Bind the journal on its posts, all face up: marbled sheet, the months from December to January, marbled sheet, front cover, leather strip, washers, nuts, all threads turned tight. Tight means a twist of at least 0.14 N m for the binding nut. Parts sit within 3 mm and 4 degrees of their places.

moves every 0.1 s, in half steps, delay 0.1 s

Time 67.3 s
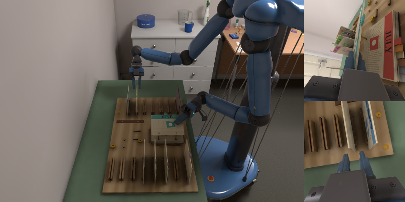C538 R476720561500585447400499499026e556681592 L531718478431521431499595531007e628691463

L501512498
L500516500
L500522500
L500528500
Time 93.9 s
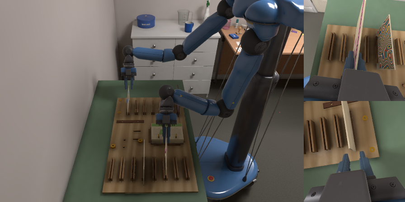C538 R464720560500585447400499499026e544672592 L517708439499570429401509510007e592695483

L532502555456558454500
L531502556455558453500
L530506558455560453500
L529508560455560453500
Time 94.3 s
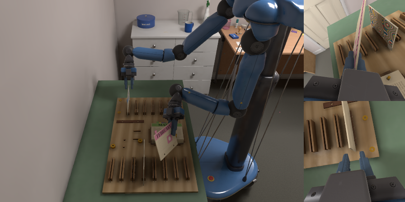C538 R464720561500585447400499499026e544672592 L524709451484546413423550541007e608696484

L528504557455558453500
L527504559454558455500
L525516569458560455500
L520528576464556457500
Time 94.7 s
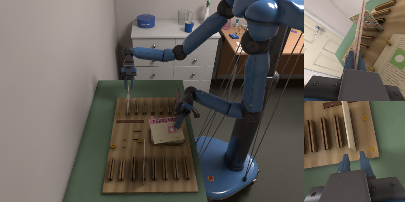C538 R464720560500585447400499499026e544672592 L531710465455525414468585542007e623694475

L511534564474544467500
L505532545485528480500
L501520523495514489500
hold
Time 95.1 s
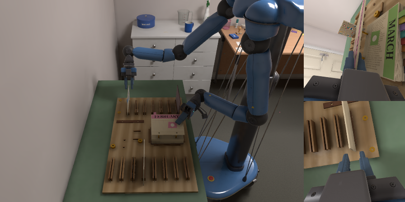C538 R464720560500585447400499499026e544672592 L533717477437523426499595530007e626692466

L502500501500500500500
L503500500
R501500498
R498504489 L500500500
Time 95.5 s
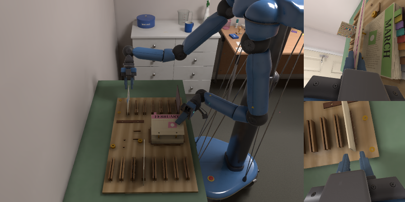C538 R464720560500585447400499499026e544672592 L533717478437523426500595530007e626692465

R499508474 L499502502500498500500
R500514458 L499508502
R501518450502500501491 L500514500
R501514457 L500514500
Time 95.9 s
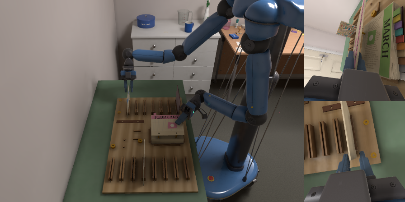C538 R464723554500585447400499499026e544672590 L533719478437523426500595530007e626692466

R501510471500500500474 L500516500
R500506486 L502524501
L502528501
L500518500
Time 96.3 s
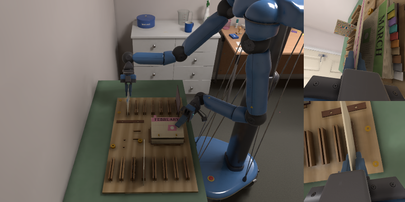C538 R464725548500585447400499499007e544672586 L533723478437523426499595530007e625692466

hold
L500500500
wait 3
L500500500500500500510
L500500500500500500509
hold
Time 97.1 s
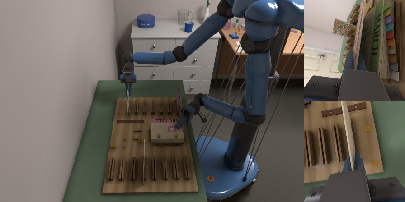C538 R464725548500585447400499499006e544672586 L533725478437524426500595530007e625693467

hold
hold
hold
R500490500 L507498500500498500500
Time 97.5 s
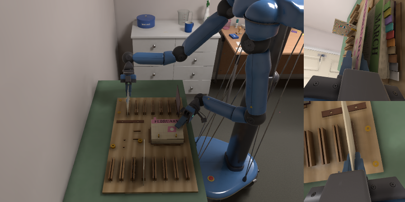C538 R464725548500585447400499499006e544672586 L533725478437523426500595530016e625693467

R500472500 L520498499500496500500
R500448500 L534500500502496501500
R500426500 L549500500502494501500
R500434500 L552500500500492500500
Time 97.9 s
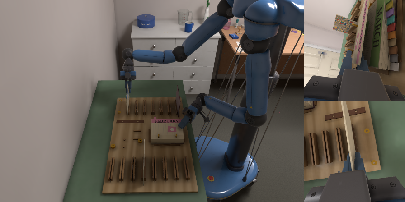C538 R464717548500585447400499499006e544672586 L538725478439524424498595531016e625692464

R501468498 L542500500498492499500
L524500500
R500500500 L510500500500498500500
hold
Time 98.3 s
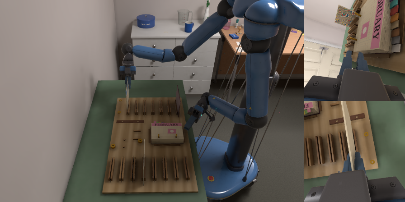C538 R464710548500585447400499499006e543671586 L546725478442523422497595530016e624691460

hold
hold
L500482493503496502511
R502498497498502499500 L498462479507490507500
R514492483496508495500 L486442451513476516500
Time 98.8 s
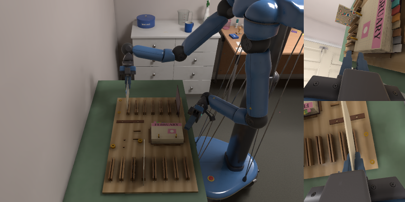C538 R464710548500585447400499499006e543671586 L546723477443524421496595532016e624691460

R530486465491516491500 L473430424520462527500
R552488441484528484500 L459442412526456533500
R570492419479538478500 L447460409527456534500
R578492408474542474500 L437472406526456536500
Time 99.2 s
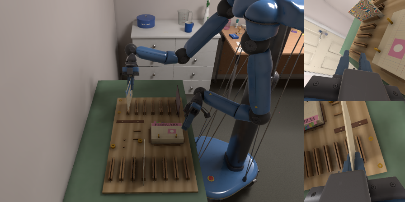C538 R471708540498581442401507512006e549676585 L540711463460528413471586541027e630692469

R583490400474546471500 L426480401529456538500
R586490397473548469500 L422482396531456539500
R587492398470548469500 L425478395531456539500
R589492399469548468500 L426474396531456539500
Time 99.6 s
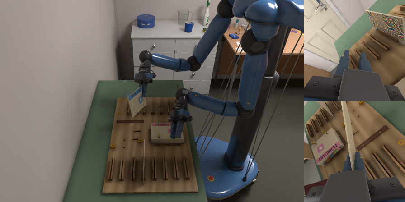C538 R489706519491570429414531541006e568687581 L525706441481540410435564542027e614696483

R592494401467548467500 L426474396531458539500
R589492402469548468500 L424476397532458538500
R587492402471544472500 L424480397534458539500
R587494402470542474500 L424484400532460538500
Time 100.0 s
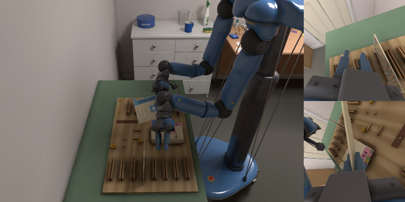C538 R509705497478556420445560557006e588694582 L509701418496557418409532527027e585693480

R587498405467542474500 L426486403531462536500
R571512431466538476500 L443490428525472527500
R552534465465534477500 L467494460516484516500
R538546488465534480500 L479498478509490511500
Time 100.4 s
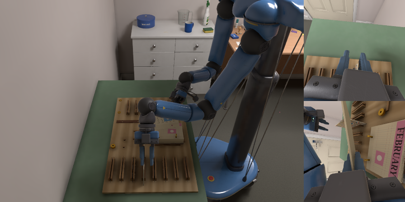C538 R527705477462542417476582552006e600696586 L494698397501573432400505504027e563683466

R528548498467528484500 L486498488504494508500
R517546507472520488500 L495498494
R507536510484512491500
R503516507493506495500
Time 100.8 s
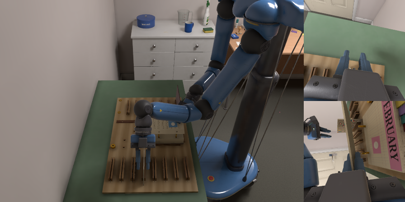C538 R533715476449528418497594534006e606696592 L491698394500576435400499499027e560680463

R500502500
hold
hold
R497500500
